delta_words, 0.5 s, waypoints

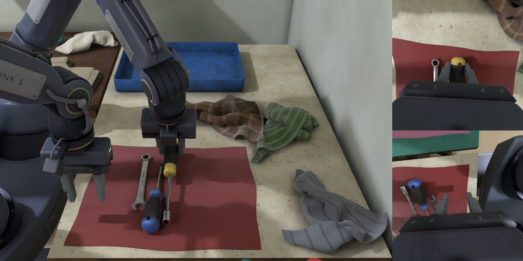R -206 545 543, 0 100 0, -100 0 0, 44. L -55 572 716, 0 95 32, 100 0 -1, 33. Base. Camera 611, 0 59 81, 100 0 0

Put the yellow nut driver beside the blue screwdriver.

R right 0 tipaway 0 L left 1 down 12 away 1 tipaway 0 close 32 B500500500
